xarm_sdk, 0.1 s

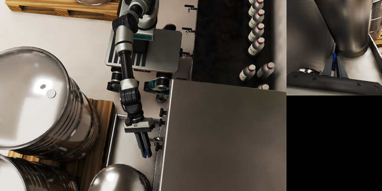R 157 -844 1149, 34 -76 -56, -88 -6 -47, 16. Camera 208 -975 2332, -9 32 -94, 99 14 -4
arm.set_servo_cartesian([157.2, -844.4, 1149.0, -139.7, -43.3, -116.6])
arm.set_gripper_position(104)

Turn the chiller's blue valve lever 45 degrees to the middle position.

arm.set_servo_cartesian([156.1, -843.6, 1160.7, -130.8, -51.9, -123.1])
arm.set_gripper_position(0)
